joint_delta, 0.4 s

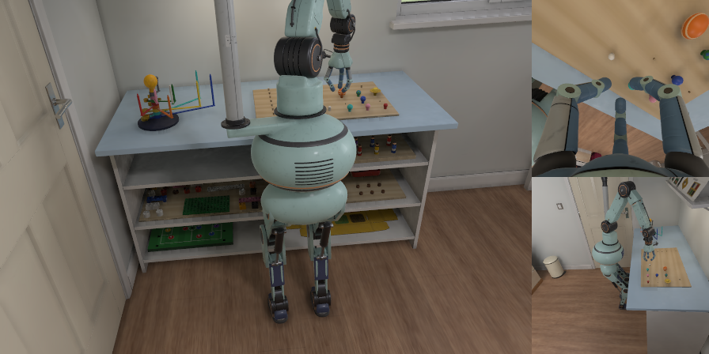R joints 35 26 122 10 27 42, 320 -234 892, 0 1 -100, 7 -100 -1, 32, tips 0 -24 146, 21 12 147, -20 12 147. Torso joints 291. Base. Camera -1275 254 1536, 84 -9 -54, -14 -99 -5

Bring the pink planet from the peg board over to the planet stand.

R609575395493535517500t500500500i500500500m500500500 B500500500
